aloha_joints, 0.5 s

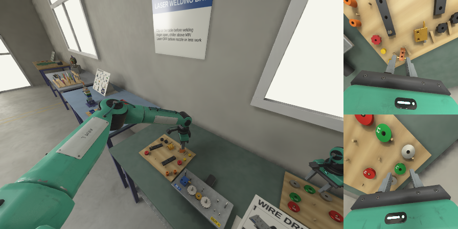R joints 91 58 -120 66 -76 64 -108, 640 -575 66, 0 0 -100, 92 38 0, 51. L joints 90 17 -116 67 102 -66 -20, 705 104 77, -1 -1 -100, 93 37 -1, 27. Torso joints 739. Base. Camera 143 21 690, 81 22 -55, 26 -96 0
[1.577, 0.290, -2.024, 1.169, 1.775, -1.157, -0.355, 0.24, 1.597, 1.010, -2.097, 1.144, -1.334, 1.112, -1.885, 0.46, 0.739, 0.000, 0.000, 0.000]

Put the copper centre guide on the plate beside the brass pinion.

[1.551, 0.280, -2.024, 1.137, 1.762, -1.143, -0.348, 0.24, 1.596, 1.010, -2.097, 1.143, -1.333, 1.112, -1.886, 0.46, 0.739, 0.000, 0.000, 0.000]
